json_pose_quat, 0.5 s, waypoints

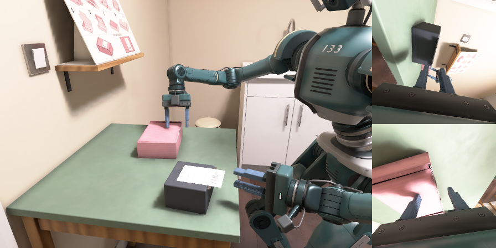R 505 -235 859, 4 38 -92, -98 20 4, 66. L 369 156 861, 77 -64 -6, 5 -3 100, 26. Base. Camera 541 651 1217, -7 -92 -37, -100 9 -2
{"right": {"position": [0.505, -0.235, 0.859], "rotation": [0.139, -0.619, 0.761, 0.139], "gripper": 0.066}, "left": {"position": [0.369, 0.156, 0.861], "rotation": [0.622, 0.658, 0.310, 0.291], "gripper": 0.026}, "base": [0.000, 0.000, 0.000]}

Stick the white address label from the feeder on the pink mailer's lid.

{"right": {"position": [0.504, -0.235, 0.853], "rotation": [0.132, -0.618, 0.762, 0.143]}, "left": {"position": [0.414, 0.141, 0.857], "rotation": [0.625, 0.663, 0.304, 0.279], "gripper": 0.016}}
